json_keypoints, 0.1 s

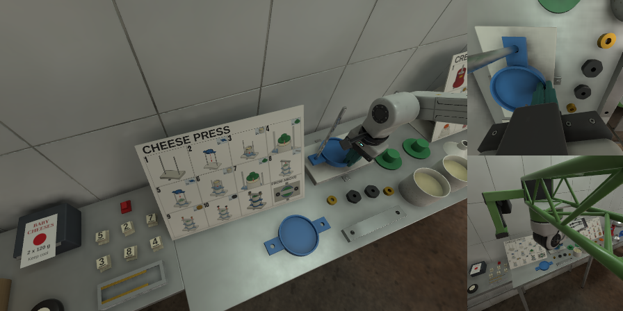R 731 -321 59, 1 1 -100, -98 -19 -1, 6. Base. Camera 508 169 665, 52 -20 -83, -36 -93 0
{"arm": {"points": [730.0, -322.5, 179.1, 743.3, -318.8, 59.2, 718.3, -323.7, 59.0]}, "base": [0.0, 0.0, 0.000]}

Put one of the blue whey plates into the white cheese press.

{"arm": {"points": [729.6, -322.4, 168.7, 740.7, -319.4, 48.8, 721.1, -323.2, 48.6]}, "base": [0.0, 0.1, 0.000]}
